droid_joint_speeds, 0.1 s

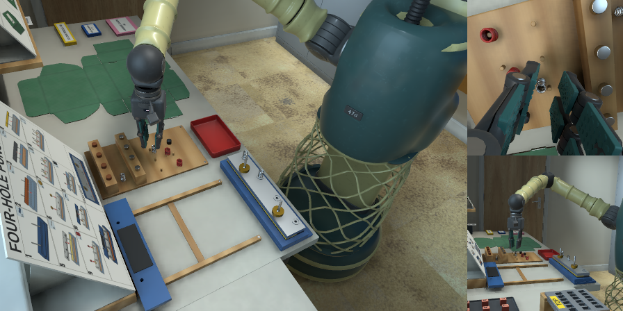R joints 133 48 40 105 -66 -70 -5, 726 -322 78, 0 0 -100, 71 -70 0, 24. Torso joints 442. Base. Camera 1132 301 756, -55 -45 -70, -70 71 11

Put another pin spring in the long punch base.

[-0.11, -0.03, -0.07, 0.04, -0.08, 0.17, 0.05, 0.79, 0.001, 0.000, 0.000, 0.00]
